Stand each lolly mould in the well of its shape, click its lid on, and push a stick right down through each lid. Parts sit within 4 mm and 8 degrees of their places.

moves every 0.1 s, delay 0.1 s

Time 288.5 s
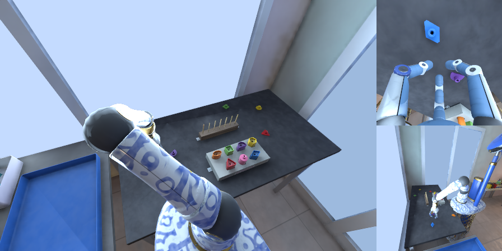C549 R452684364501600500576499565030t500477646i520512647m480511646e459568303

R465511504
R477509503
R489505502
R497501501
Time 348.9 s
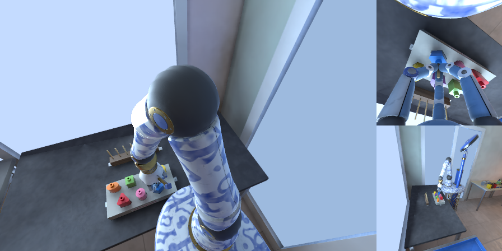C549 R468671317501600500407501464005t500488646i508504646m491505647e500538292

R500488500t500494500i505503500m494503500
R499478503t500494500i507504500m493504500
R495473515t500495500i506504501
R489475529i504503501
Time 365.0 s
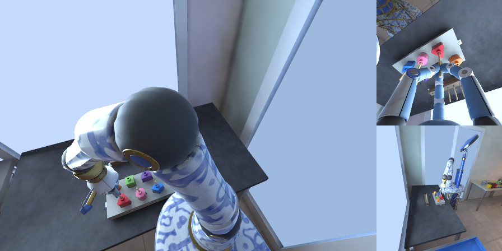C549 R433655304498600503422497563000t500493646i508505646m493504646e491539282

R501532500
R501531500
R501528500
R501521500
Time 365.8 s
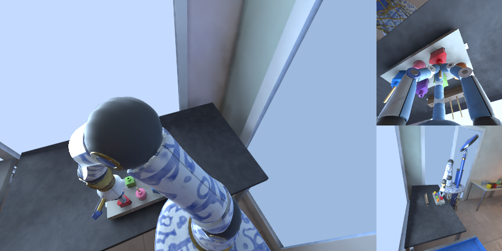C549 R433671304498600503422497563000t500493646i509505646m493504646e481544284

hold
Rt500504498i492495495m509498495
R500502500t500501500i497499499m503499499
R500500500t500499500i500501500m499500500
Rt500499500i501501500
Rt500498500i501501500m498501500
Rt500498500i502501500
R500498500t500494500i505503500m494504500
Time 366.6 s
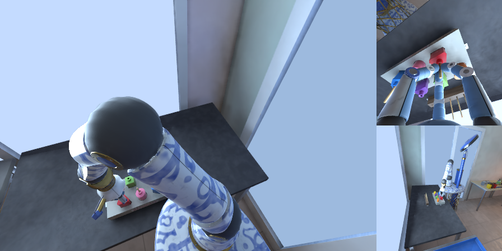C549 R433671304498600503422497563005t500490646i511506646m491504646e481544284

R500488500t500492500i507504500m493505500
R499477502t500493500i504502500
R495473514
R489476529t500498500
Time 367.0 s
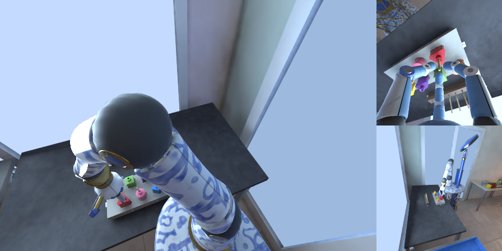C549 R432662307498600503422497563020t500482646i516509646m485509646e486541284

R483485543499500499500e490507513
R480494551
R478501554499500499500
R479504555
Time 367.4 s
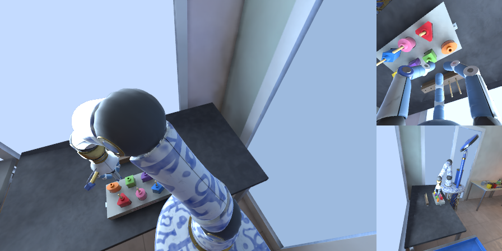C549 R424658327500600501422499563021t500481646i516509646m484509646e479547292

R479507556500500500500
R479508554500500500500
R480509550500500500500
R483509545
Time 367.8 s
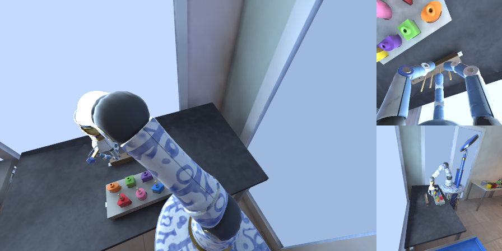C549 R415662351501600500422501563021t500481646i516509646m484509646e469559306

R487508534
R491506522
R495503510
hold
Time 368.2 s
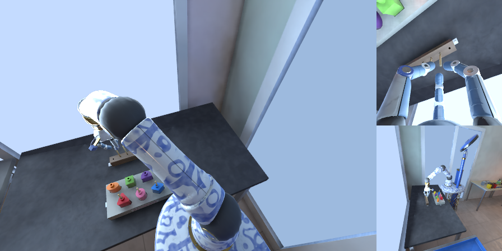C549 R411664362501600500422501563021t500481646i516509646m484509646e465567313

R500500500
R500500500500500500500
hold
hold
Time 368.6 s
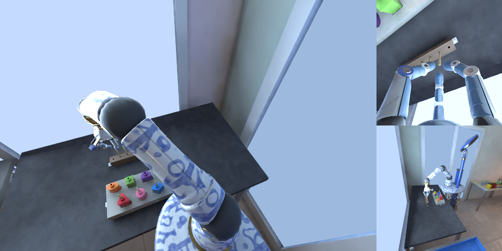C549 R411664362501600500422501563021t500481646i516509646m484509646e465567313

R500510500
R500520500
R500522500
R500517500
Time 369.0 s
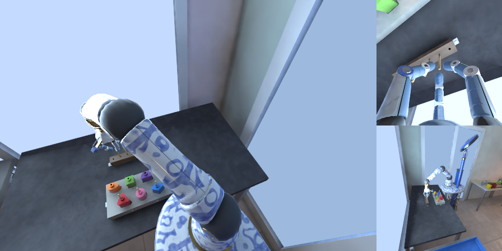C549 R411671362501600500422501563021t500481646i516509646m484509646e464570314

R501510499
hold
hold
hold
hold
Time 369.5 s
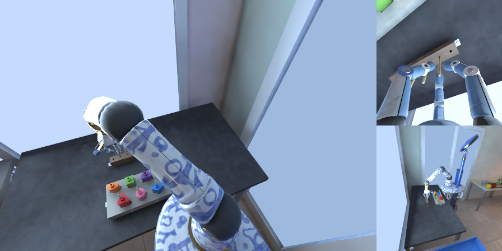C549 R411674362501600500422501563020t500482646i516509646m484509646e463571314

Rt500502500i499499500m502499500
Rt500504500i497498500m504498500
Rm504498500
Rt500504500i497498500m504497500
Rt500504500i497498500m504497500
Rt500504501i497498501m504497500
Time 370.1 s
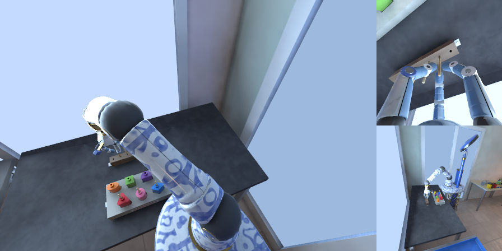C549 R411674362501600500422501563010t500487646i512507646m489506647e463571314

Rt500504501i496498501m505498500
Rt500504500i496498500m505498500
Rt500506500i495497500m505497500
Rt500502499i497499499m502499499
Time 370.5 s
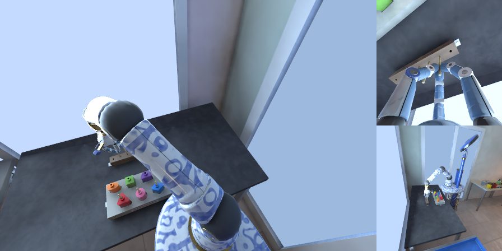C549 R411674362501600500422501563003t500491647i510505647m493504647e463571314

Rt500505497i493496496m506496496
Rt500508495i489494492m510494492
R500498500t500509495i488493492m511494492
R500486500
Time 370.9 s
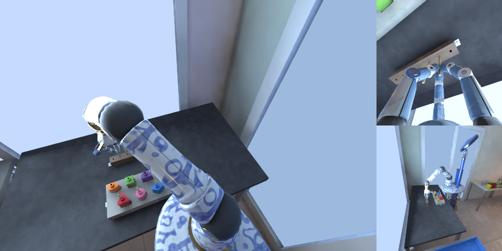C549 R411673362501600500422501563000t500492646i509505647m494503646e463571314

R500473500m510495494
R500464500
R503460496
R514466479
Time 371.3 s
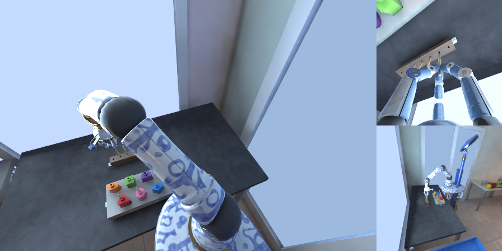C549 R412659361501600500422500563000t500492646i508505647m494503646e467564311

R526474461
R532478451
R534482448
R533487449
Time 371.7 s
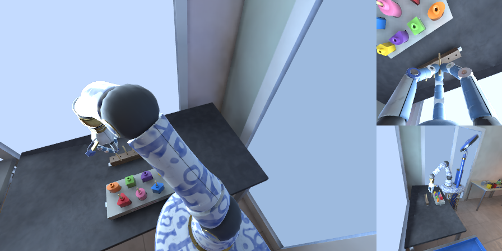C549 R424649341500600501422500563000t500492646i508505647m494503646e481547298

R530490453
R524496464
R517500476
R508502488
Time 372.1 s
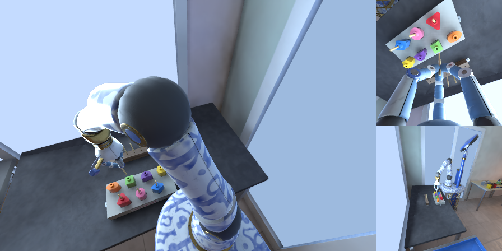C549 R434647325500600500422500563000t500492646i508505647m494503646e492539289

R502501496
hold
Ri489493493m511496494
hold
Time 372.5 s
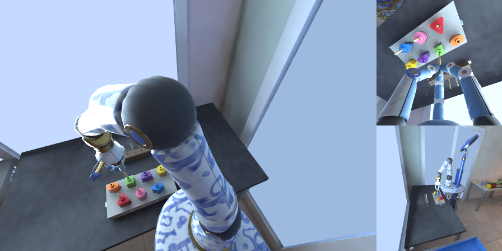C549 R435647324501600500422501563000t500492646i509505647m494503646e492539289

R500503502498500501500
R501506504496500501500
R501509504497500501500
R500511501
